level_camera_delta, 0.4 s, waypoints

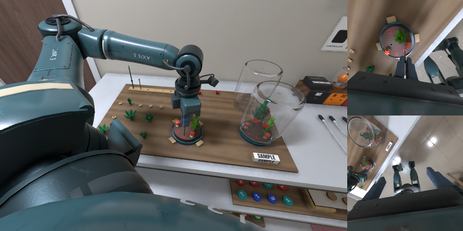R 334 24 116, 0 100 0, 68 0 -73, 110. L 39 363 345, 0 100 0, 21 0 -98, 6. Base. Head 47 44. Camera 1297, 0 70 72, 100 0 0

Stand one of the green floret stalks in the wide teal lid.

R500501500 L500504500500499501501 B499500500
